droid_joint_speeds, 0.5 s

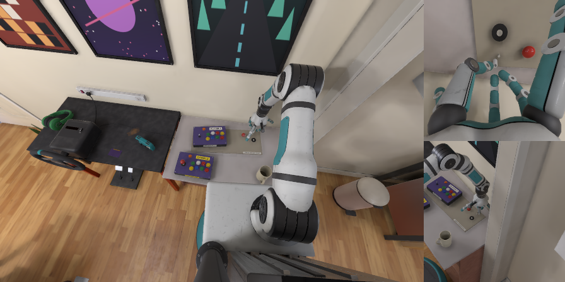R joints 6 62 87 0 31 -46, 627 -60 60, 0 0 -100, 77 64 0, 16, tips 0 -17 147, 113 -37 129, 10 13 146, -9 13 147, -113 -36 129. Torso joints 696. Camera 9 190 971, 48 3 -87, 6 -100 0

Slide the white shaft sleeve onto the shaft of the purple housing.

[0.00, 0.13, -0.08, 0.00, -0.05, 0.00, 0.96, 0.000, 0.010, 0.000, 0.000, 0.000, 0.000, -0.007, -0.009, -0.001, 0.006, -0.011, 0.000, 0.000, 0.000, 0.000, 0.000]
